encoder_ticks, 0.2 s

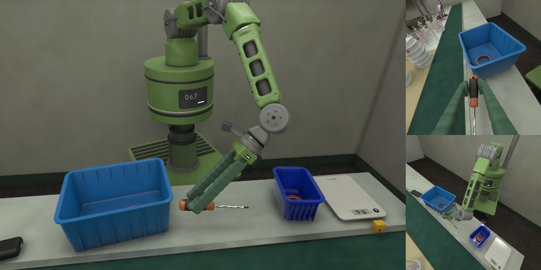R joints 3 72 66 132 -63 141, 712 -238 882, -17 -65 -74, -93 36 -10, 31. Torso joints 105. Camera 1222 -483 1407, -78 40 -48, 46 89 1
2078,2871,2794,3555,1336,3656,31,105

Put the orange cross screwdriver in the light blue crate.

2076,2784,2911,3539,1359,3651,21,105
